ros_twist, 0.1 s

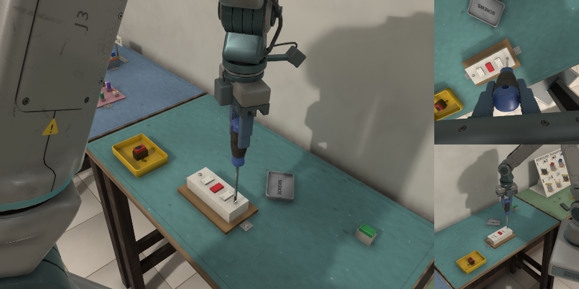R 481 -84 222, 1 0 -100, -77 -64 0, 31. Base. Camera -13 -214 589, 75 26 -61, 34 -94 2

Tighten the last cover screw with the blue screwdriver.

twist: {linear: {x: 0.001, y: 0.001, z: -0.018}, angular: {x: 0.00, y: 0.00, z: 0.00}}
gripper: {position: 0.022}
cmd_vel: {linear: {x: 0.000, y: 0.000}, angular: {z: 0.00}}
